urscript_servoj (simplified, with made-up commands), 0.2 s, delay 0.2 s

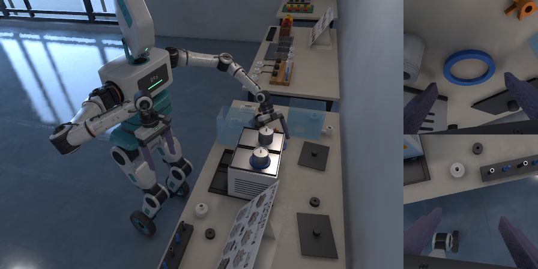R joints 103 64 -80 114 97 -103 56, 424 -301 1037, 15 -2 -99, -10 -100 0, 100. L joints 71 47 -97 61 105 -29 -24, 672 336 757, 55 -28 -79, 45 89 0, 116. Torso joints 337. Base. Camera 1040 -854 1809, -46 62 -63, 83 56 -6
right: servoj([1.7949, 1.1199, -1.3932, 1.9951, 1.6937, -1.7941, 0.9854])
right: rq_move(57)
left: servoj([1.2400, 0.8268, -1.6908, 1.0579, 1.8253, -0.5129, -0.4167])
left: rq_move(24)
set_torso([0.337])
set_base([0.000, 0.000, 0.0000])

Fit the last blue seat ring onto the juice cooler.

left: servoj([1.1824, 0.7974, -1.6490, 0.9972, 1.8674, -0.4996, -0.4981])
set_base([0.000, 0.000, -0.0004])
